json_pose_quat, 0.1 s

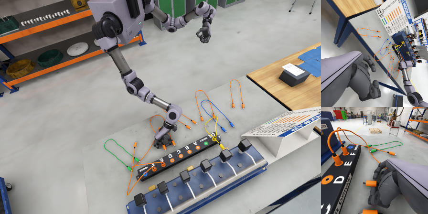R 452 -537 -2, 31 -42 -85, -87 -49 -8, 13, tips 15 27 108, 23 66 110, 5 44 74, -11 40 66, -27 37 60. L 454 201 273, -48 -86 -18, -68 23 70, 12, tips 15 -27 108, 23 -66 109, 5 -43 74, -11 -40 66, -27 -37 59. Base. Camera 692 -841 893, -34 51 -79, 91 39 -13
{"right": {"position": [0.452, -0.537, -0.002], "rotation": [0.103, 0.826, -0.495, 0.249], "gripper": 0.013, "thumb": [0.015, 0.027, 0.108], "index": [0.023, 0.066, 0.110], "middle": [0.005, 0.044, 0.074], "ring": [-0.011, 0.040, 0.066], "little": [-0.027, 0.037, 0.060]}, "left": {"position": [0.454, 0.201, 0.273], "rotation": [0.633, 0.615, -0.463, 0.084], "gripper": 0.012, "thumb": [0.015, -0.027, 0.108], "index": [0.023, -0.066, 0.109], "middle": [0.005, -0.043, 0.074], "ring": [-0.011, -0.040, 0.066], "little": [-0.027, -0.037, 0.059]}, "base": [0.000, 0.000, 0.000]}

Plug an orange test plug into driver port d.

{"right": {"position": [0.452, -0.536, -0.003], "rotation": [0.103, 0.825, -0.495, 0.251], "gripper": 0.007, "thumb": [0.015, 0.031, 0.108], "index": [0.022, 0.061, 0.110], "middle": [0.005, 0.043, 0.074], "ring": [-0.012, 0.040, 0.066], "little": [-0.027, 0.038, 0.059]}, "left": {"thumb": [0.016, -0.028, 0.108], "index": [0.022, -0.066, 0.109], "middle": [0.005, -0.043, 0.073], "ring": [-0.011, -0.040, 0.065], "little": [-0.027, -0.037, 0.060]}}
